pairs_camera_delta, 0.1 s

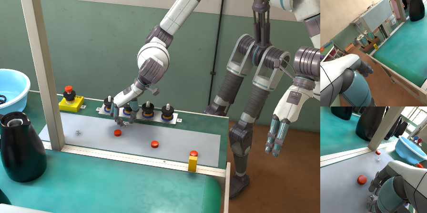R -145 59 1532, -2 81 59, -98 9 -15, 21, tips 22 37 153, 33 79 154, 9 79 154. L 373 94 1138, -2 80 60, 51 -50 70, 119, tips 21 14 152, 30 -130 154, 6 -130 154. Base. Camera 992, 3 -80 -59

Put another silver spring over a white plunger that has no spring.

R: position x=+0 y=+6 z=+5 rotation rx=-0.2 ry=-0.1 rz=+0.1 grip=-4 thumb thumb_x=-1 thumb_y=+4 thumb_z=+0 index index_x=+0 index_y=-3 index_z=+0 middle middle_x=+0 middle_y=-4 middle_z=+0 | L: position x=+0 y=+0 z=+0 middle middle_x=+0 middle_y=+0 middle_z=+0 | base forward=+0 left=+0 turn_left=+0.0
